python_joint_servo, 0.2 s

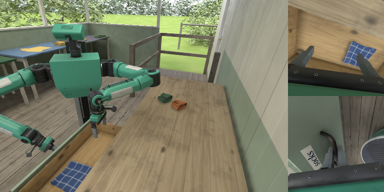R joints 76 60 -122 119 -110 7 90, 445 -151 684, 23 74 -64, -39 -53 -75, 10. L joints 96 34 -98 110 93 -84 137, 524 105 877, 0 0 -100, 88 -48 0, 110. Torso joints 534. Base. Camera 1298 106 1493, -84 28 -47, 31 95 3
right.servo_j([1.320, 1.040, -2.123, 2.069, -1.923, 0.114, 1.564])
right.gripper.move(0.010)
left.servo_j([1.669, 0.591, -1.708, 1.925, 1.616, -1.468, 2.399])
left.gripper.move(0.110)
torso.move(0.534)
base.move(0.000, 0.000, 0.000)

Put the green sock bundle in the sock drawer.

right.servo_j([1.323, 1.045, -2.123, 2.069, -1.921, 0.114, 1.565])
right.gripper.move(0.000)
left.servo_j([1.693, 0.750, -1.708, 2.025, 1.624, -1.484, 2.416])
